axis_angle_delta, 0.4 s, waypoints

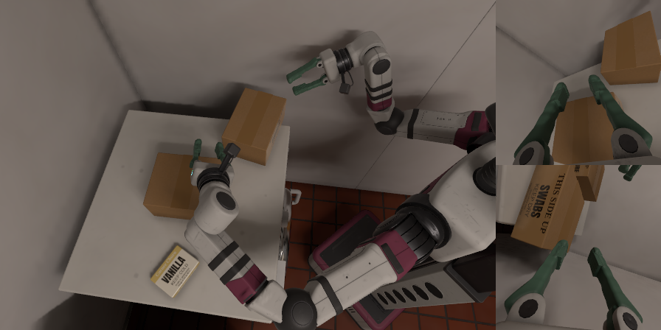R 549 107 1036, 38 83 -41, 31 30 90, 36. L 507 426 1064, 83 -39 -40, -54 -76 -37, 36. Camera 141 561 1700, 38 -26 -89, -60 -80 -3

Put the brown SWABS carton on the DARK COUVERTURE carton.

right position: 5.8 1.1 3.5; rotation: -0.18 -0.03 -0.98 9.3
left position: 0.4 -5.0 1.6; rotation: 0.93 -0.33 -0.15 26.0
